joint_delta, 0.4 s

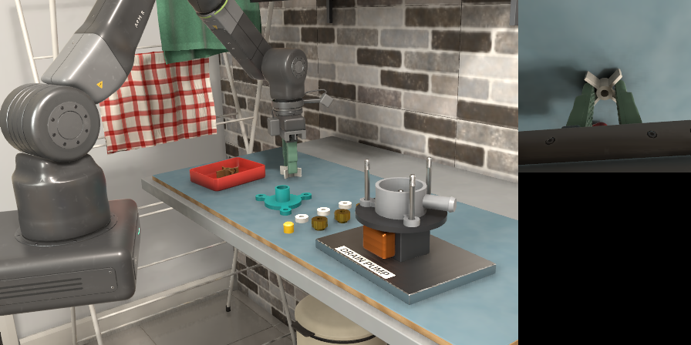R joints -39 50 85 0 45 36, 504 280 36, 0 0 -100, 5 -100 0, 23. Torso joints 433. Camera 257 -953 408, 13 95 -29, 99 -16 -6

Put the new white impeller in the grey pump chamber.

R515441501500558485477
